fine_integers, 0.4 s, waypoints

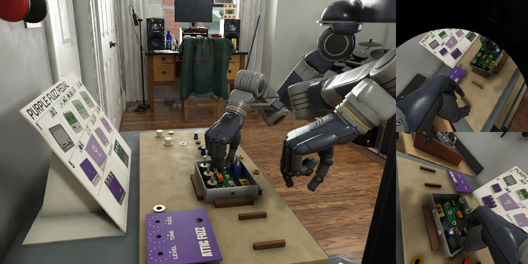R 472 -23 46, 5 4 -100, 76 64 6, 4, tips 16 34 124, 16 60 126, 7 44 68, -10 42 61, -22 41 55. L 396 226 131, 2 -1 -100, -91 41 -3, 12, tips 15 -28 125, 15 -66 126, 6 -44 74, -10 -40 66, -21 -39 60. Base. Camera 669 680 405, -17 -93 -34, -99 17 1
47186,-2307,4621,13142,28220,838,359,1564,3353,12418,1605,6023,12570,674,4400,6773,-990,4179,6066,-2183,4066,5474,39605,22578,13129,-16945,26293,-336,1219,1506,-2758,12456,1512,-6569,12576,623,-4386,7404,-1003,-4010,6602,-2143,-3879,5950,0,0,0

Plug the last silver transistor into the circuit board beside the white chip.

47176,-2299,6035,13060,28264,852,382,1464,3351,12419,1593,5963,12572,597,4421,7297,-978,4029,6582,-2131,3904,5873,39616,22513,13135,-16943,26290,-323,1227,1511,-2706,12476,1487,-6574,12584,611,-4395,7376,-1009,-4008,6586,-2059,-3889,5942,-75,12,2
